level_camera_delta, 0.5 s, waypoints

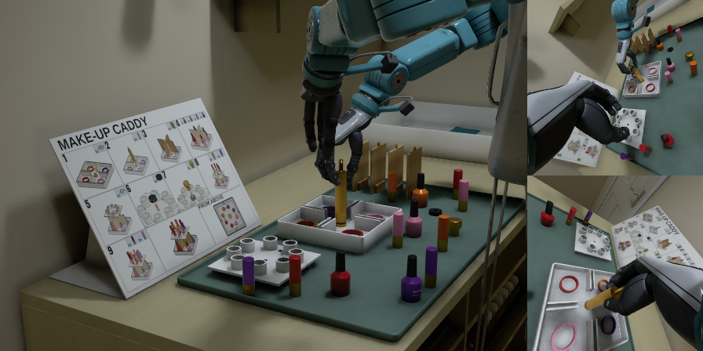R 145 438 1455, 0 100 1, -94 0 -34, 16, tips 13 31 124, 25 61 126, 7 62 125. L 88 304 1181, 0 100 0, 21 0 -98, 35, tips 15 -22 124, 24 -72 125, 6 -72 125. Base. Camera 562, -1 28 96, 100 2 0

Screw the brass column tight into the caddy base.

R498500500499620501485t506517495i498492497m500494497 L500500500500500500501t500500500i500500500m500500500 B499500500
